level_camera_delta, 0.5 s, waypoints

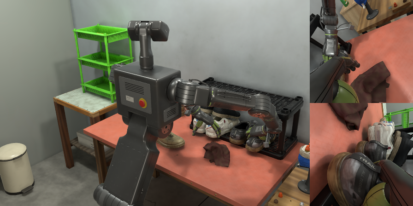R 543 964 1605, 34 79 51, -83 0 55, 96, tips 16 -11 123, 21 106 124, 4 104 125, -13 104 122, -28 101 104. L 231 871 1522, 0 100 0, -97 0 22, 96, tips 15 18 120, 21 -111 121, 4 -112 122, -13 -112 119, -28 -110 98. Base. Camera 1024, -2 40 92, 100 5 0

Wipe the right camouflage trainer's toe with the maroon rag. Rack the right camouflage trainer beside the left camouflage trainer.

R501501500500500500490t500508502i500495502m500497501r500496500l500499501 L500500500t500500500i500500500m500500500r500500500l499500500
